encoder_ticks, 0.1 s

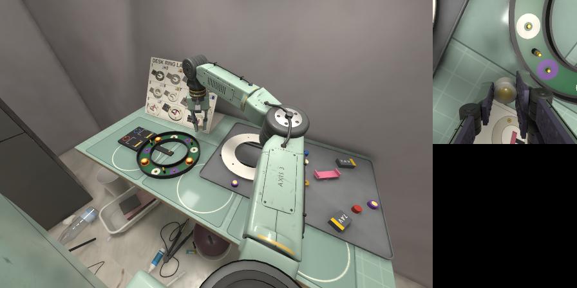R joints -2 101 -85 70 99 -98 42, 711 378 85, -1 0 -100, -52 85 0, 24. Torso joints 586. Base. Head 28 43. Camera 229 39 520, 64 35 -68, 47 -88 0
2023,3198,1076,2846,3177,929,2524,24,586,0,0,2048,2371,2537

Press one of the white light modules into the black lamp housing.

1928,3192,1076,2780,3157,926,2529,14,586,0,0,2048,2371,2537
